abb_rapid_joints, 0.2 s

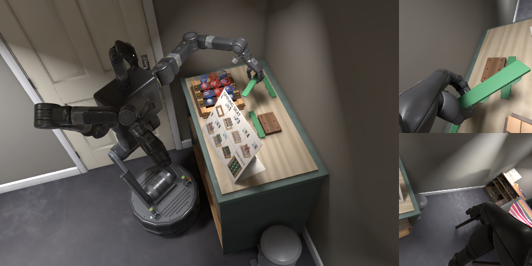R joints -9 146 39 114 -63 58 -124, 398 -174 465, 0 0 -100, 100 0 0, 96, tips 15 -12 123, 21 106 124, 4 106 125, -13 107 122, -28 104 102. L joints 108 110 -98 97 87 -63 -2, 316 629 233, 0 -2 -100, -98 -19 0, 27, tips 15 -26 124, 24 -68 125, 6 -68 125, -10 -42 56, -22 -41 51. Torso joints 370. Base. Camera 1108 -592 1607, -45 42 -79, 75 66 -8
T_ROB_R: MoveAbsJ [-9.4,145.8,38.6,113.9,-62.7,58.0,-124.5], vmax, fine, tool0;
T_ROB_R: g_MoveTo 96.0;
T_ROB_R: Set_thumb [15.0,-12.0,123.1];
T_ROB_R: Set_index [21.1,105.6,124.2];
T_ROB_R: Set_middle [4.0,106.3,125.3];
T_ROB_R: Set_ring [-12.5,106.7,121.6];
T_ROB_R: Set_little [-28.2,104.4,102.2];
T_ROB_L: MoveAbsJ [108.1,109.7,-97.9,96.6,87.4,-62.7,-1.9], vmax, fine, tool0;
T_ROB_L: g_MoveTo 26.8;
T_ROB_L: Set_thumb [15.1,-26.2,124.1];
T_ROB_L: Set_index [23.7,-68.0,125.1];
T_ROB_L: Set_middle [6.4,-68.0,124.9];
T_ROB_L: Set_ring [-9.7,-42.3,56.3];
T_ROB_L: Set_little [-21.8,-41.4,51.1];
Set_torso [369.9];
Set_base [0.0,0.0,0.0];

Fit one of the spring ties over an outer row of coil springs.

T_ROB_R: MoveAbsJ [-9.5,145.7,38.5,114.0,-62.8,57.9,-124.4], vmax, fine, tool0;
T_ROB_L: MoveAbsJ [108.9,110.2,-99.1,93.4,97.8,-64.2,-20.9], vmax, fine, tool0;
T_ROB_L: g_MoveTo 11.8;
T_ROB_L: Set_thumb [16.8,-45.0,118.5];
T_ROB_L: Set_index [22.5,-57.7,122.4];
T_ROB_L: Set_middle [6.0,-58.8,121.9];
T_ROB_L: Set_ring [-9.8,-42.5,56.0];
T_ROB_L: Set_little [-21.4,-41.0,51.7];
Set_base [-0.1,0.1,0.0];
